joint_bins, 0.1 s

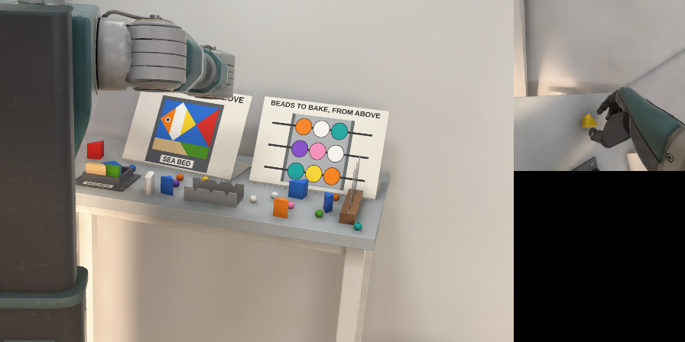R joints 73 22 -88 81 53 -53 40, 635 54 59, 0 1 -100, 88 48 0, 18, tips 15 24 124, 15 70 126, 6 43 74, -10 40 66, -22 40 60. Torso joints 727. Base. Camera -1081 -189 606, 94 -12 -33, -11 -99 6

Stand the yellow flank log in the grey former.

127 128 128 128 127 128 129 44 128 131 128 128 126 128 128 128 128 128 128 128 128 128 128 128 128 128 128
